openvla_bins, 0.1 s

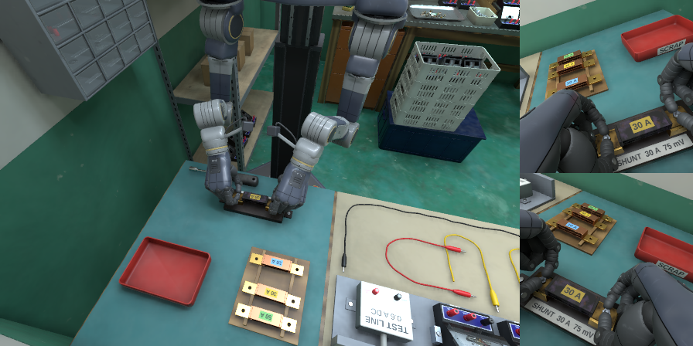R -60 67 725, 38 64 67, -19 76 -62, 0, tips 18 35 106, 18 56 108, 7 44 69, -9 40 61, -21 39 56. L 34 86 709, -35 54 76, 20 -76 62, 0, tips 17 -36 106, 19 -57 108, 7 -44 69, -10 -40 62, -21 -39 56. Base. Camera 633, 0 -64 -77

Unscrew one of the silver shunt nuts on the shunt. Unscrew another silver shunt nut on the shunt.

128 128 128 128 106 102 0 128 128 128 128 128 128 128 128 127 128 128 128 128 128 128 128 128 128 127 106 103 0 128 128 128 128 128 128 128 128 127 128 128 128 128 128 127 128 128 128
